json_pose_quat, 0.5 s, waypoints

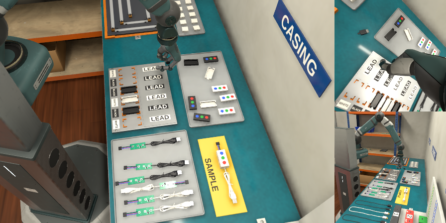R 275 -394 76, -14 59 -79, 17 -77 -61, 0, tips 51 60 109, 20 42 63, 5 45 117. Base. Camera -434 -565 846, 56 11 -82, 18 -98 -1
{"arm": {"position": [0.275, -0.394, 0.076], "rotation": [0.319, -0.941, -0.104, 0.036], "gripper": 0.000, "thumb": [0.051, 0.060, 0.109], "index": [0.020, 0.042, 0.063], "middle": [0.005, 0.045, 0.117]}, "base": [0.000, 0.000, 0.000]}

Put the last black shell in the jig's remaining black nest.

{"arm": {"position": [0.358, -0.488, 0.047], "rotation": [0.315, -0.944, -0.090, 0.031], "index": [0.020, 0.042, 0.064], "middle": [0.005, 0.046, 0.117]}}
